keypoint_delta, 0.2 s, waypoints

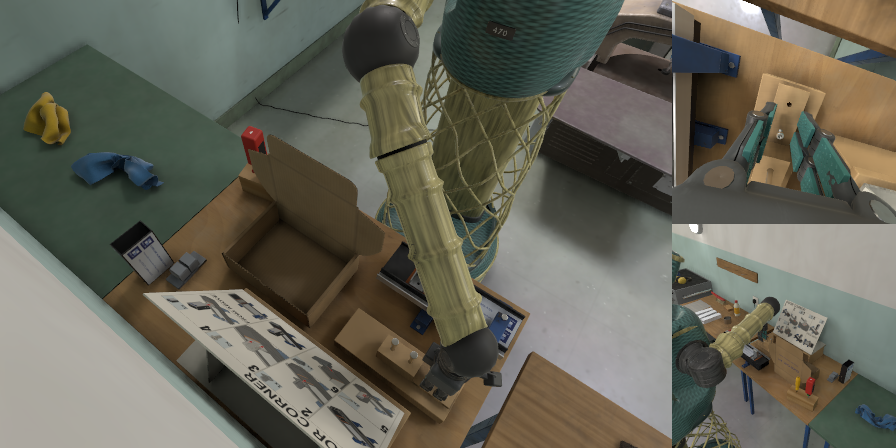R 208 897 194, 0 100 1, -59 1 -81, 31. Base. Camera 988, 0 84 54, 100 0 0

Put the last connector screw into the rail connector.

R499512500500500499500499499 B500500500
